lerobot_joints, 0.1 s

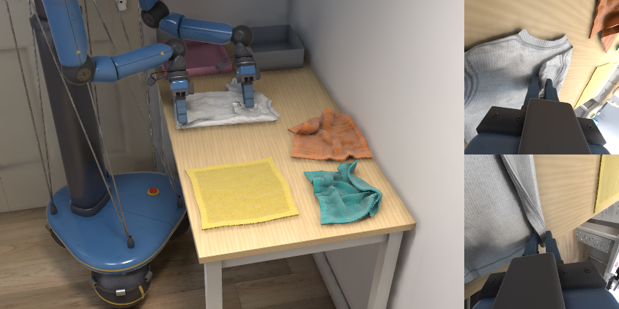R joints -54 -4 96 -31 -103 18, 339 -52 27, 29 -47 -84, 44 -71 55, 18. L joints 0 1 91 29 -75 28, 506 111 28, 29 -47 -84, 44 -71 55, 15. Torso joints 721. Base. Camera 1085 -1503 1093, -30 75 -60, 93 37 0
{"right_j1.pos": -54.0, "right_j2.pos": -3.9, "right_j3.pos": 95.6, "right_j4.pos": -31.4, "right_j5.pos": -103.4, "right_j6.pos": 17.8, "right_grip.pos": 20, "left_j1.pos": -0.1, "left_j2.pos": 0.9, "left_j3.pos": 90.7, "left_j4.pos": 28.9, "left_j5.pos": -74.5, "left_j6.pos": 28.1, "left_grip.pos": 16, "t1.pos": 721.4, "forward.pos": 0.0, "left.pos": 0.0, "turn_left.pos": 0.0}

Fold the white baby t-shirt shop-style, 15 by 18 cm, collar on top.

{"right_j1.pos": -54.0, "right_j2.pos": -3.9, "right_j3.pos": 95.6, "right_j4.pos": -31.4, "right_j5.pos": -103.4, "right_j6.pos": 17.9, "right_grip.pos": 26, "left_j1.pos": -0.1, "left_j2.pos": 0.9, "left_j3.pos": 90.7, "left_j4.pos": 28.9, "left_j5.pos": -74.5, "left_j6.pos": 28.1, "left_grip.pos": 25, "t1.pos": 721.4, "forward.pos": -0.1, "left.pos": -0.2, "turn_left.pos": 0.0}
